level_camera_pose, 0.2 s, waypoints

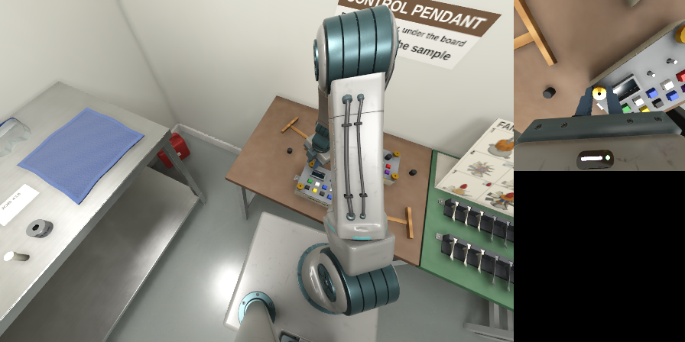R 225 720 423, 1 100 1, 53 0 -85, 23. Base. Camera 785, 0 88 47, 100 0 0
R556680356501600501553500415023 B500500500

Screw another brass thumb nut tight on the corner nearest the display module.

R556680355501600500506500400018
